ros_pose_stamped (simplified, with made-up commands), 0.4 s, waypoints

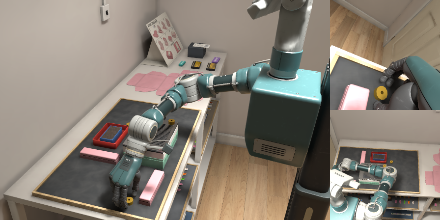R 412 224 30, 0 -1 -100, 13 99 -1, 36, tips 15 22 124, 23 73 125, 6 73 125, -10 40 66, -22 40 59. Base. Camera 20 855 743, 35 -81 -48, -91 -41 2
pose: {position: {x: 0.4118, y: 0.2238, z: 0.0297}, orientation: {x: -0.064, y: -0.998, z: 0.004, w: 0.002}}
gripper: {position: 0.0364}
thumb: {thumb_x: 0.0152, thumb_y: 0.0217, thumb_z: 0.1242}
index: {index_x: 0.0232, index_y: 0.0731, index_z: 0.1252}
middle: {middle_x: 0.0061, middle_y: 0.0731, middle_z: 0.1251}
ring: {ring_x: -0.0099, ring_y: 0.0400, ring_z: 0.0661}
little: {little_x: -0.0216, little_y: 0.0396, little_z: 0.0590}
base: {forward: 0.0000, left: 0.0000, turn_left: 0.000}

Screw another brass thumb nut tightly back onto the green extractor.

pose: {position: {x: 0.4119, y: 0.2237, z: 0.0271}, orientation: {x: -0.064, y: -0.998, z: 0.004, w: 0.002}}
gripper: {position: 0.0314}
thumb: {thumb_x: 0.0152, thumb_y: 0.0248, thumb_z: 0.1248}
index: {index_x: 0.0237, index_y: 0.0695, index_z: 0.1260}
middle: {middle_x: 0.0061, middle_y: 0.0702, middle_z: 0.1257}
ring: {ring_x: -0.0099, ring_y: 0.0402, ring_z: 0.0662}
little: {little_x: -0.0211, little_y: 0.0393, little_z: 0.0597}
